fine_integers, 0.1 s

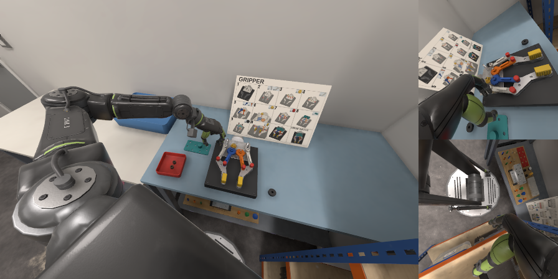R 1 -251 756, -43 -49 -76, 48 59 -65, 96, tips 15 -12 123, 21 106 124, 4 106 125, -13 107 122, -28 104 102. L 423 245 949, 1 -1 -100, -70 71 -1, 39, tips 15 -20 124, 24 -74 125, 7 -74 125, -10 -41 66, -21 -39 59. Base. Head 33 49. Camera 84 44 1425, 55 36 -76, 55 -84 0
55,-25083,75578,-9235,-25674,9428,9600,1496,-1204,12306,2111,10565,12424,396,10633,12532,-1254,10669,12163,-2815,10436,10223,42274,24485,94899,-11948,29037,-147,3899,1474,-1974,12419,2352,-7395,12544,651,-7351,12544,-963,-4070,6581,-2114,-3891,5934,0,0,0,5781,8567

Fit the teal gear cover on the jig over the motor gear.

47,-25084,75577,-9234,-25676,9431,9600,1492,-1200,12307,2112,10562,12425,393,10631,12533,-1256,10666,12164,-2816,10434,10224,42724,29523,94447,-16387,26775,-42,3892,1483,-1985,12404,2323,-7405,12564,649,-7358,12540,-966,-4070,6543,-2091,-3883,5935,0,-4,0,5770,8565
